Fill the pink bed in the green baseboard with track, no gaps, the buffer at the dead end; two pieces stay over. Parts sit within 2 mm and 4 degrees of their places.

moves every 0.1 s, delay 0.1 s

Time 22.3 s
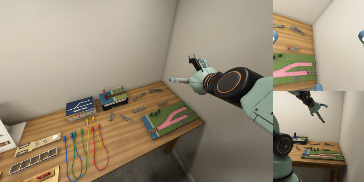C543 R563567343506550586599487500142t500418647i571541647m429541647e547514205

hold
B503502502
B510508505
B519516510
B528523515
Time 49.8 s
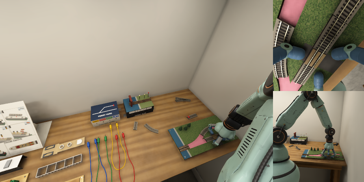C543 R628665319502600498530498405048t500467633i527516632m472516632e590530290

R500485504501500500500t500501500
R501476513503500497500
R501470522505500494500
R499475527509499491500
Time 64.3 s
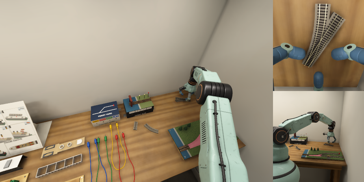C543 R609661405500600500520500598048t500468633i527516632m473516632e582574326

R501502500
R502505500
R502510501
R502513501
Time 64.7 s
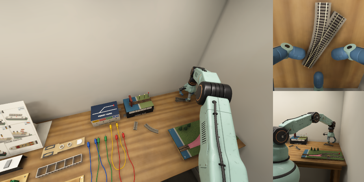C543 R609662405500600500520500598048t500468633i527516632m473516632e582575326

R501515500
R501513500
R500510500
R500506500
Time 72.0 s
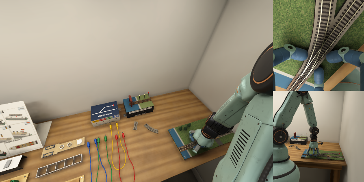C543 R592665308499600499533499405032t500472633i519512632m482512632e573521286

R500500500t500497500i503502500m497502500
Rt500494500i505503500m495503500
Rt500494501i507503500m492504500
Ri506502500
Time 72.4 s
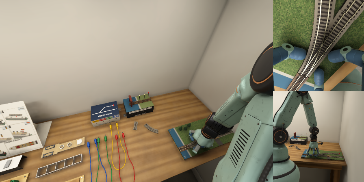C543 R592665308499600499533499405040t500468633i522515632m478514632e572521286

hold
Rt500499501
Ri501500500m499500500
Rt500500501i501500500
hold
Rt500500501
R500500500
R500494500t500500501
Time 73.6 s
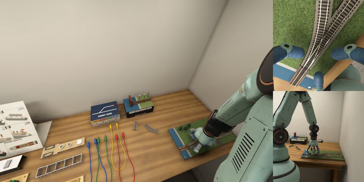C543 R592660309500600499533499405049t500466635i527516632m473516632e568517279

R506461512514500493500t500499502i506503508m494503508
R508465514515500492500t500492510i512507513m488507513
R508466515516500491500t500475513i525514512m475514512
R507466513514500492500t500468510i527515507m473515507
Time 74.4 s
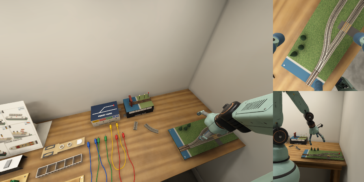C543 R598627319520591537536528411137t500425647i567539647m433539647e550508247

hold
R500500500500500500500t500499500
hold
hold
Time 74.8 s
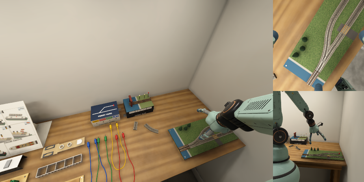C543 R598624319520590538536529411142t500418647i571541646m429541647e549508245

hold
hold
hold
hold
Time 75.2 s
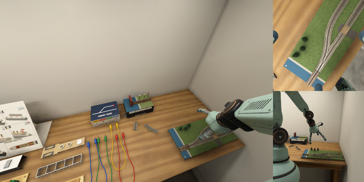C543 R598624319520590538536529411142t500418647i571541646m429541647e549508245

hold
hold
hold
hold
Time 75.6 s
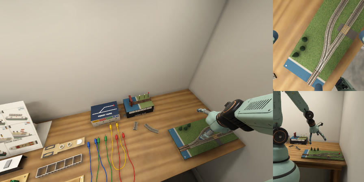C543 R598624319520590537536529411142t500418647i571541646m429541647e549508245

done
